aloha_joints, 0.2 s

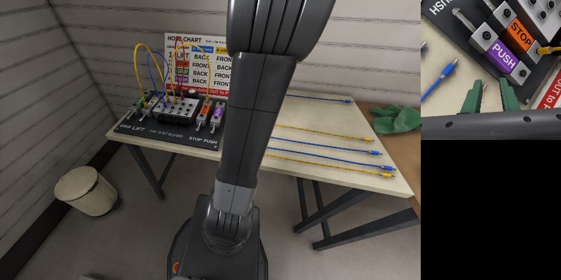R joints 0 18 87 29 74 33, 487 43 99, 5 46 -89, 64 66 38, 26. Torso joints 287. Base. Head 13 48. Camera -92 18 506, 65 15 -74, 23 -97 0
[0.005, 0.322, 1.514, 0.499, 1.287, 0.571, 0.24, 0.287, 0.000, 0.000, 0.000, 0.228, 0.839]

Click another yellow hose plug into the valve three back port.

[0.066, 0.365, 1.477, 0.544, 1.358, 0.650, 0.24, 0.287, 0.000, 0.000, 0.000, 0.228, 0.839]
